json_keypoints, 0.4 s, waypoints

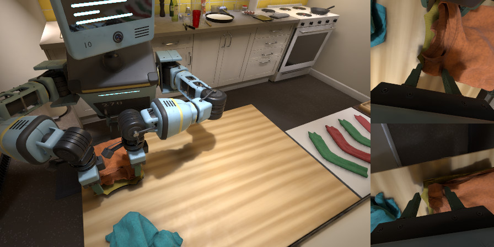R 524 -103 62, -4 2 -100, -98 -19 4, 60. L 494 26 65, 0 -9 -100, -99 -17 2, 50. Base. Camera 912 74 648, -70 23 -68, 27 96 4
{"right": {"points": [529.3, -105.3, 181.9, 563.3, -95.7, 60.5, 484.8, -110.5, 63.6]}, "left": {"points": [494.5, 36.5, 184.8, 460.2, 20.0, 65.8, 528.8, 31.9, 64.8]}, "base": [0.0, 0.0, 0.000]}

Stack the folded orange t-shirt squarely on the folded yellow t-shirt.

{"right": {"points": [532.2, -104.1, 214.8, 569.9, -94.5, 94.5, 491.4, -109.3, 95.2]}, "left": {"points": [494.7, 75.8, 243.4, 461.1, 59.3, 124.2, 529.6, 71.2, 123.5]}, "base": [0.2, 0.0, 0.000]}
